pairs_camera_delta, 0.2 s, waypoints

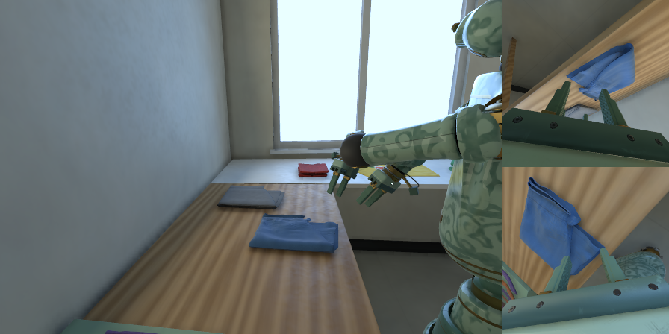R 324 97 1078, -37 92 10, 76 23 61, 50. L 396 121 973, -55 75 37, -75 -24 -62, 50. Base. Camera 1298, -5 -96 -26

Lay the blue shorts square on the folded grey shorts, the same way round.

R: position x=+0 y=+0 z=+0 rotation rx=-0.4 ry=-0.1 rz=+0.4 | L: position x=-6 y=+2 z=+2 rotation rx=-0.1 ry=+0.0 rz=+0.2
